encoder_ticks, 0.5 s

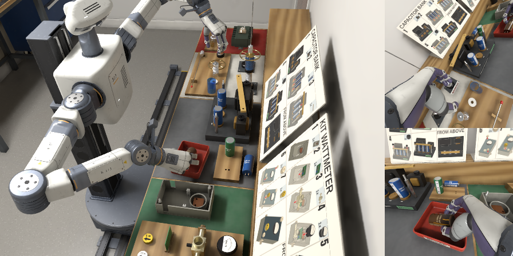R joints 89 92 -99 138 62 -34 81, 438 -234 44, 10 63 -77, 99 -16 0, 28, tips 15 24 124, 24 67 125, 6 67 125, -10 43 56, -22 42 51. L joints 136 70 -111 118 104 -68 17, 469 253 204, 0 0 -100, -85 53 0, 51, tips 15 -14 124, 24 -80 126, 7 -79 125, -10 -40 66, -21 -39 60. Torso joints 547. Base. Camera 673 -1024 986, -18 70 -69, 98 19 -7
3059,3095,924,3613,2748,1661,2969,28,15,24,124,24,67,125,6,67,125,-10,43,56,-22,42,51,3595,2847,790,3391,3232,1278,2238,51,15,-14,124,24,-80,126,7,-79,125,-10,-40,66,-21,-39,60,547,0,0,2048

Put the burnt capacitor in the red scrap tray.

3059,3095,924,3613,2748,1661,2969,35,15,19,125,24,71,125,6,71,125,-10,43,56,-22,42,51,3595,2847,790,3391,3232,1278,2238,51,15,-13,124,24,-80,126,7,-79,125,-10,-40,66,-21,-39,60,547,0,0,2048
